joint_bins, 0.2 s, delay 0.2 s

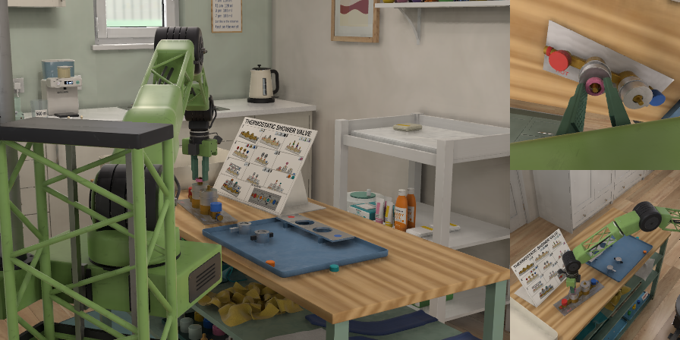R joints -18 65 57 0 58 28, 1068 326 94, 0 0 -100, -17 -98 0, 29. Torso joints 726. Base. Camera -1147 -697 628, 92 34 -20, 35 -94 0

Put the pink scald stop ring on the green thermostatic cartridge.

128 128 129 128 127 112 50 128 128 128 128
